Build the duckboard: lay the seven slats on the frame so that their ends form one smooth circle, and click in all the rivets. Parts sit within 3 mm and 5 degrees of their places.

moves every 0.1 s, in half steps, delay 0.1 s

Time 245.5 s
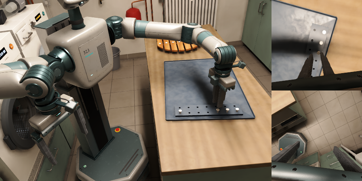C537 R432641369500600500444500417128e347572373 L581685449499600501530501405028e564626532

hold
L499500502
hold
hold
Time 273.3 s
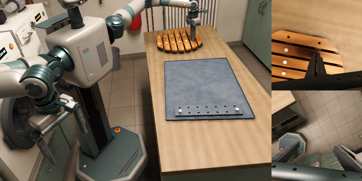C537 R432641369500600500444500417128e347572373 L592688640501600500530500405003e509608655

hold
hold
L497506501
L497498501
L497494501
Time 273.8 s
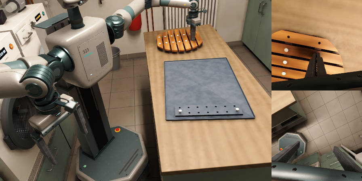C537 R432641369500600500444500417128e347572373 L592688640501600500530500405003e509609655

L497494501499500502519
L497494501500500500500
L497498501
L497504501
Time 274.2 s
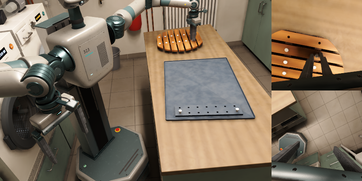C537 R432641370500600500444500417128e347572373 L592688640500600500530500405022e509609655

L497508501
L498508499
L498504499500500500478
L498498499
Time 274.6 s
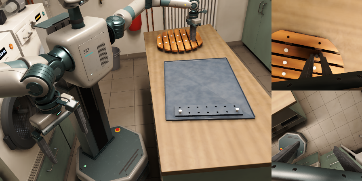C537 R432641370500600500444500417128e347572373 L592689640500600500530500405022e509609655

hold
L497494501
L497492501
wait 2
L496492500500500500514
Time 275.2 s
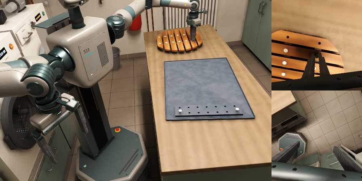C537 R432641370500600500444500417128e347572373 L592689640500600500530500405014e509609655

hold
hold
L498496499
L500494500
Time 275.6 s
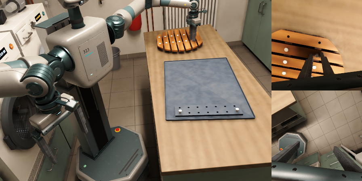C537 R432641370500600500444500417128e347572373 L592688640500600500530500405028e509609655

L500474496
L500452486
L501442449
L504448411
